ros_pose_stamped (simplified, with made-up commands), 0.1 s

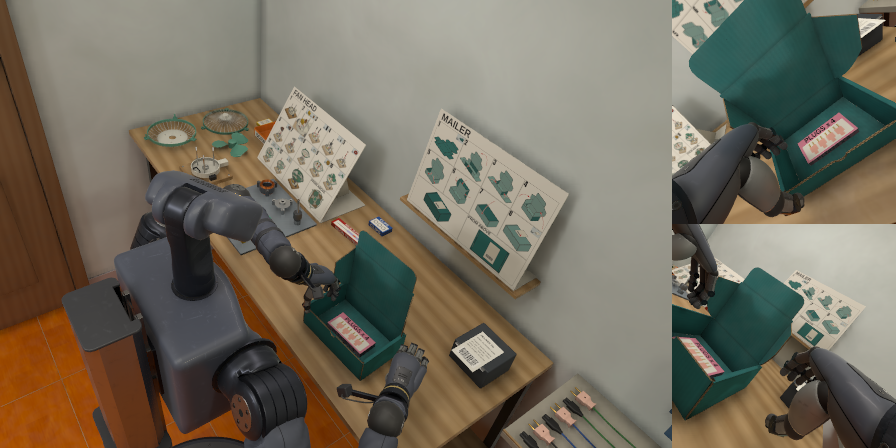R 455 -188 118, 50 31 -81, 69 42 59, 57, tips 15 11 124, 21 83 125, 4 83 126, -12 83 122, -27 85 109. L 406 78 117, 1 -1 -100, -100 -6 -1, 65, tips 15 -7 124, 21 -87 126, 4 -87 126, -12 -87 122, -27 -89 109. Base. Camera -190 -647 1211, 49 57 -66, 81 -58 9
right_pose: {position: {x: 0.4549, y: -0.1882, z: 0.1179}, orientation: {x: 0.468, y: 0.828, z: 0.270, w: 0.149}}
right_gripper: {position: 0.0572}
right_thumb: {thumb_x: 0.0146, thumb_y: 0.0106, thumb_z: 0.1244}
right_index: {index_x: 0.0211, index_y: 0.0828, index_z: 0.1254}
right_middle: {middle_x: 0.0039, middle_y: 0.0829, middle_z: 0.1258}
right_ring: {ring_x: -0.0124, ring_y: 0.0831, ring_z: 0.1217}
right_little: {little_x: -0.0271, little_y: 0.0854, little_z: 0.1093}
left_pose: {position: {x: 0.4060, y: 0.0783, z: 0.1167}, orientation: {x: 0.728, y: -0.686, z: 0.006, w: 0.000}}
left_gripper: {position: 0.0652}
left_thumb: {thumb_x: 0.0152, thumb_y: -0.0066, thumb_z: 0.1245}
left_index: {index_x: 0.0214, index_y: -0.0871, index_z: 0.1257}
left_middle: {middle_x: 0.0044, middle_y: -0.0866, middle_z: 0.1256}
left_ring: {ring_x: -0.0125, ring_y: -0.0873, ring_z: 0.1217}
left_little: {little_x: -0.0275, little_y: -0.0891, little_z: 0.1090}
base: {forward: 0.0000, left: 0.0000, turn_left: 0.000}

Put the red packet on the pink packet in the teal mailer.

right_pose: {position: {x: 0.4549, y: -0.1879, z: 0.1181}, orientation: {x: 0.468, y: 0.829, z: 0.270, w: 0.149}}
right_gripper: {position: 0.0578}
right_thumb: {thumb_x: 0.0146, thumb_y: 0.0104, thumb_z: 0.1243}
right_middle: {middle_x: 0.0033, middle_y: 0.0838, middle_z: 0.1256}
right_ring: {ring_x: -0.0121, ring_y: 0.0829, ring_z: 0.1217}
left_pose: {position: {x: 0.4030, y: 0.1315, z: 0.1154}, orientation: {x: 0.710, y: -0.704, z: 0.002, w: 0.003}}
left_gripper: {position: 0.0656}
left_thumb: {thumb_x: 0.0152, thumb_y: -0.0063, thumb_z: 0.1245}
left_index: {index_x: 0.0213, index_y: -0.0877, index_z: 0.1256}
left_middle: {middle_x: 0.0044, middle_y: -0.0867, middle_z: 0.1257}
left_ring: {ring_x: -0.0125, ring_y: -0.0874, ring_z: 0.1217}
left_little: {little_x: -0.0276, little_y: -0.0889, little_z: 0.1086}
base: {forward: 0.0001, left: 0.0000, turn_left: 0.000}
